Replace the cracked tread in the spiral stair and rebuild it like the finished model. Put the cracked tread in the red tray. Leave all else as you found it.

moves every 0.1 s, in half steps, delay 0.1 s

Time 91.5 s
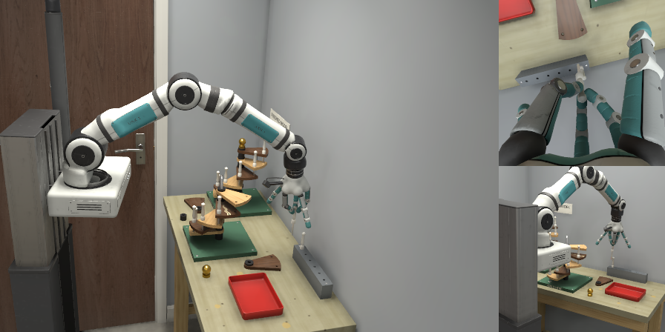C522 R560704642512598514582482554007t500490645i597468642m506509646r492510646l400468640e462602621

R549550486501546498500
R523540492501532498500
R506520496499516497500
hold
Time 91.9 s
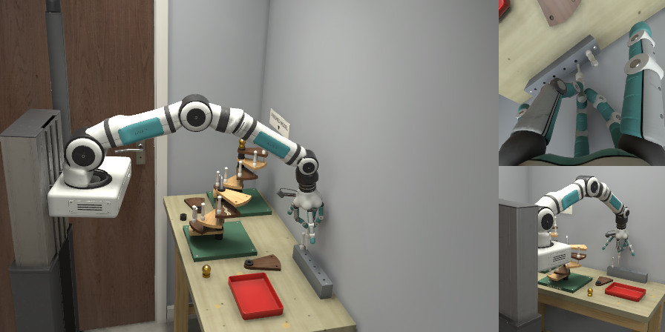C522 R569715640516598509594482527007t500490645i597468642m506509646r492510646l400468640e466612622

R498498499
hold
hold
hold
R496500498
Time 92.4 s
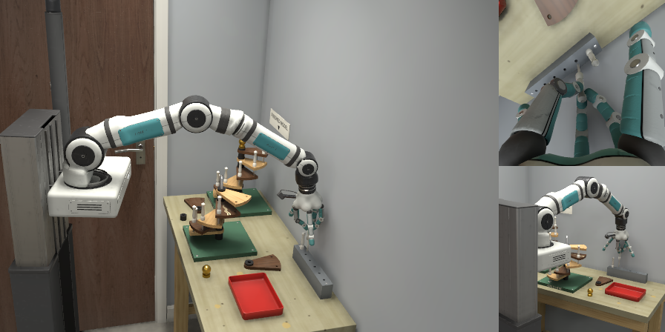C522 R569715640517598509594482527007t500490645i597468642m506509646r492510646l400468640e466612622

R494502499498500499500
R492506499496500498500
R492508499496500498500
R494508499t499524482
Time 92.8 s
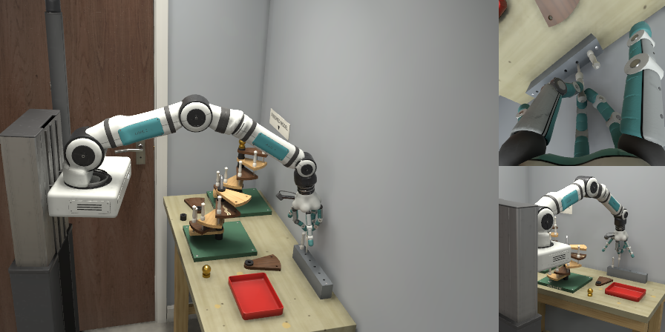C522 R568717640517598507594482528007t500490645i597468642m506509646r492510646l400468640e466612623

R496508498
R499508497
R499508497
R498510499
